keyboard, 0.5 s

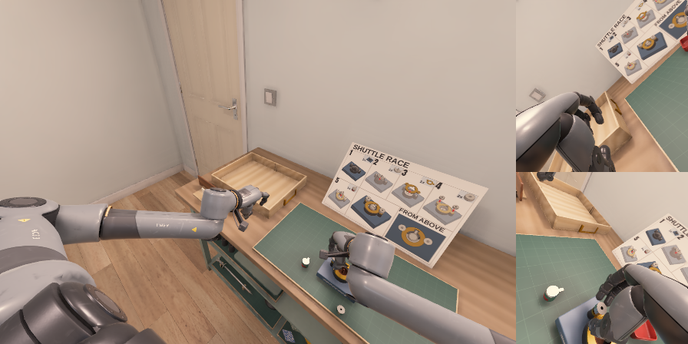R 238 564 341, -1 100 0, 21 1 98, 30, tips 17 23 123, 26 70 124, 6 70 125, -13 40 67. L -9 514 504, 12 94 33, -64 32 -69, 20, tips 17 -21 108, 26 -72 109, 6 -44 75, -13 -40 66. Camera 1440, 0 57 82, 100 0 0

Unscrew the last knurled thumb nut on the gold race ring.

R> r1 w3 e36 x2 thumb 0 2 1 index 0 0 1 middle 0 -3 0
